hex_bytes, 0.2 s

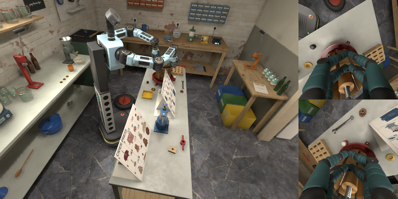R 303 776 1438, 18 97 19, -61 26 -75, 0, tips 19 -6 130, 19 7 131, -19 7 131, -19 -6 131. L 121 775 1589, 15 97 21, 61 -26 75, 0, tips 19 5 130, 19 -8 130, -19 -7 131, -19 7 131. Base. Camera 1022, 4 66 75, 100 -6 0

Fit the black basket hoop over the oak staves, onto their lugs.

7FB81283A800800800FFF8008008008008008008008008008008008008017EC83E800800800FFF800800800800800800800800800800800800800800800
